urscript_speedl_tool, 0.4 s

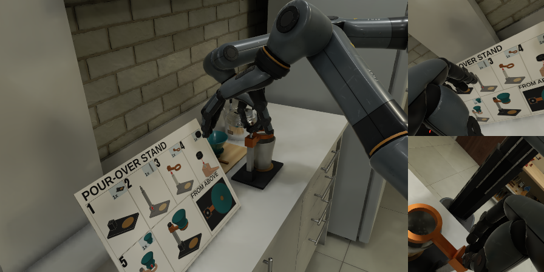R 128 435 922, -1 100 0, 93 1 -36, 16, tips 17 29 123, 25 58 125, 6 66 125, -13 56 121. L 56 284 592, 0 100 0, 97 0 -23, 96, tips 17 13 122, 29 -106 123, 6 -107 125, -18 -107 121. Base. Camera 1466, -2 45 89, 100 5 0

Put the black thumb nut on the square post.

speedl(in_tool([0.000, -0.001, 0.021, 0.00, 0.00, 0.00]), a=5) # right
rq_move(252) # right
set_thumb([0.000, 0.000, 0.000]) # right
set_index([0.000, 0.000, 0.000]) # right
set_middle([0.000, 0.000, 0.000]) # right
set_ring([0.000, 0.000, 0.000]) # right
speedl(in_tool([0.000, 0.000, 0.000, 0.00, 0.00, 0.00]), a=5) # left
rq_move(0) # left
set_thumb([0.000, 0.000, 0.000]) # left
set_index([0.000, 0.000, 0.000]) # left
set_middle([0.000, 0.000, 0.000]) # left
set_ring([0.000, 0.000, 0.000]) # left
set_base([0.000, 0.000, 0.000])
